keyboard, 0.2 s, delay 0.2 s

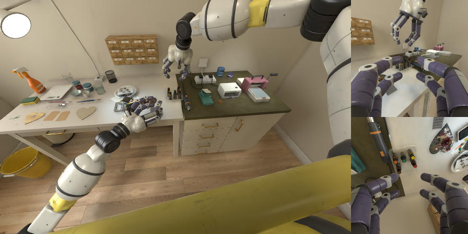R -2 419 829, -18 91 38, -98 -18 -2, 70, tips 30 -48 234, 29 48 234, -29 47 234, -29 -48 234. L -130 498 573, 59 0 81, 81 0 -59, 46, tips 30 36 234, 29 -35 235, -29 -36 234, -29 36 235. Camera 632, 0 73 68, 100 0 0

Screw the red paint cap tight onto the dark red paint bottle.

esc
